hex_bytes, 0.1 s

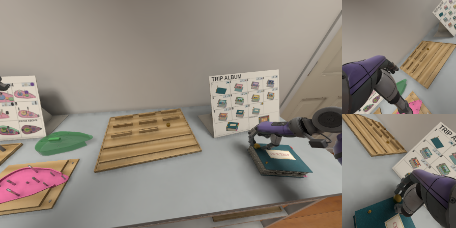R 358 392 315, 1 100 0, -59 0 80, 22, tips 10 29 123, 25 66 125, 5 66 124, -10 42 58. L -344 90 160, 0 100 0, -16 0 -99, 96, tips 15 12 123, 21 -106 124, 4 -106 125, -13 -107 122. Base. Head 9 36. Camera 452, 0 59 80, 100 0 0

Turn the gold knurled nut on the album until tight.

8008008007FF800717BF38138017F67FD7F480080080B7F3800804831800800800800800800000800800800800800800800800800800800800800800800800800
